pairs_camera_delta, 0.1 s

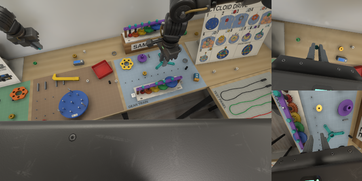R 140 -147 627, 0 43 90, -34 -85 40, 25. L -537 -241 673, -6 18 98, 98 -19 10, 13. Base. Camera 624, 0 -42 -91

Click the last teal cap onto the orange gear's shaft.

R: position x=-4 y=-45 z=+19 rotation rx=+0.5 ry=-0.6 rz=-1.4 | L: position x=+72 y=+22 z=-14 rotation rx=-0.5 ry=+5.1 rz=+9.8 grip=-13 | base forward=+0 left=+0 turn_left=+0.0
